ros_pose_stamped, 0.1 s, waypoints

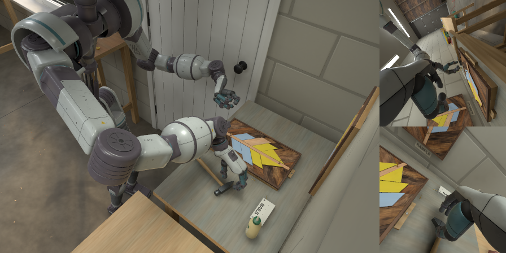R 696 -90 910, 0 -10 -100, 95 -32 3, 42, tips 21 27 153, 34 89 155, 9 89 154. L 583 258 997, 94 -32 -12, 30 94 -15, 6, tips 24 -39 133, 26 -77 135, 9 -54 92. Base. Camera 787 -750 1897, -27 63 -73, 90 43 3
right_pose: {position: {x: 0.6959, y: -0.0901, z: 0.9098}, orientation: {x: 0.812, y: 0.582, z: -0.029, w: 0.040}}
right_gripper: {position: 0.0424}
right_thumb: {thumb_x: 0.0215, thumb_y: 0.0266, thumb_z: 0.1530}
right_index: {index_x: 0.0336, index_y: 0.0894, index_z: 0.1548}
right_middle: {middle_x: 0.0087, middle_y: 0.0895, middle_z: 0.1543}
left_pose: {position: {x: 0.5831, y: 0.2580, z: 0.9967}, orientation: {x: 0.065, y: 0.747, z: -0.155, w: 0.643}}
left_gripper: {position: 0.0059}
left_thumb: {thumb_x: 0.0241, thumb_y: -0.0394, thumb_z: 0.1331}
left_index: {index_x: 0.0265, index_y: -0.0771, index_z: 0.1351}
left_middle: {middle_x: 0.0089, middle_y: -0.0542, middle_z: 0.0924}
base: {forward: 0.0000, left: 0.0000, turn_left: 0.000}

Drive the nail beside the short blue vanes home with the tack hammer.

right_pose: {position: {x: 0.6916, y: -0.0962, z: 0.8943}, orientation: {x: 0.857, y: 0.511, z: -0.047, w: 0.048}}
right_gripper: {position: 0.0431}
right_thumb: {thumb_x: 0.0208, thumb_y: 0.0266, thumb_z: 0.1525}
right_index: {index_x: 0.0340, index_y: 0.0888, index_z: 0.1548}
right_middle: {middle_x: 0.0087, middle_y: 0.0896, middle_z: 0.1543}
left_pose: {position: {x: 0.5828, y: 0.2575, z: 0.9954}, orientation: {x: 0.065, y: 0.747, z: -0.155, w: 0.643}}
left_gripper: {position: 0.0068}
left_thumb: {thumb_x: 0.0246, thumb_y: -0.0390, thumb_z: 0.1331}
left_index: {index_x: 0.0265, index_y: -0.0769, index_z: 0.1350}
left_middle: {middle_x: 0.0089, middle_y: -0.0544, middle_z: 0.0917}
base: {forward: 0.0003, left: 0.0001, turn_left: 0.000}
